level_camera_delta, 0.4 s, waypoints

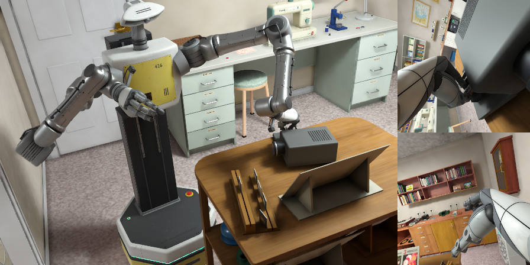R -174 543 1074, 85 46 -27, -5 -43 -90, 104, tips 9 -10 133, 25 112 135, 7 113 135, -11 113 131. L 326 886 1480, 2 84 55, -99 8 -8, 4, tips 16 -33 134, 18 -58 136, 7 -48 68, -11 -47 61. Base. Camera 955, -4 51 86, 100 8 0

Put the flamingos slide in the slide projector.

R500500500500500500500 L500489500500500500502t500499501i498491500m499501512r500503511 B500500500
